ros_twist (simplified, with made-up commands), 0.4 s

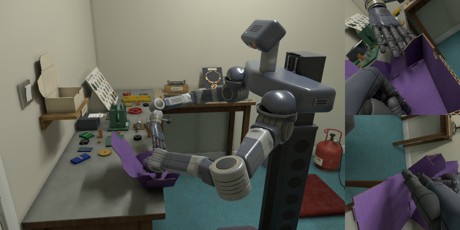R 498 -164 829, 53 22 -82, -50 86 -9, 29, tips 55 104 74, 26 144 97, 4 153 103, -18 146 97, -39 123 85. L 474 27 814, 4 -25 -97, -16 95 -25, 0, tips 21 -44 80, 17 -48 125, 6 -43 75, -10 -41 66, -22 -39 60. Base. Camera 492 1001 1466, -8 -93 -36, -100 9 0

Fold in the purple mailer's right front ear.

right_twist: {linear: {x: 0.003, y: 0.013, z: -0.002}, angular: {x: 0.00, y: -0.04, z: 0.02}}
right_gripper: {position: 0.029}
right_thumb: {thumb_x: 0.000, thumb_y: 0.000, thumb_z: 0.000}
right_index: {index_x: 0.000, index_y: 0.000, index_z: 0.000}
right_middle: {middle_x: 0.000, middle_y: 0.000, middle_z: 0.000}
right_ring: {ring_x: 0.000, ring_y: 0.000, ring_z: 0.000}
right_little: {little_x: 0.000, little_y: 0.000, little_z: 0.000}
left_twist: {linear: {x: 0.000, y: 0.000, z: -0.001}, angular: {x: 0.00, y: 0.00, z: 0.00}}
left_gripper: {position: 0.000}
left_thumb: {thumb_x: 0.000, thumb_y: 0.000, thumb_z: 0.000}
left_index: {index_x: 0.000, index_y: 0.000, index_z: 0.000}
left_middle: {middle_x: 0.000, middle_y: 0.000, middle_z: 0.000}
left_ring: {ring_x: 0.000, ring_y: 0.000, ring_z: 0.000}
left_little: {little_x: 0.000, little_y: 0.000, little_z: 0.000}
cmd_vel: {linear: {x: 0.000, y: 0.000}, angular: {z: 0.000}}
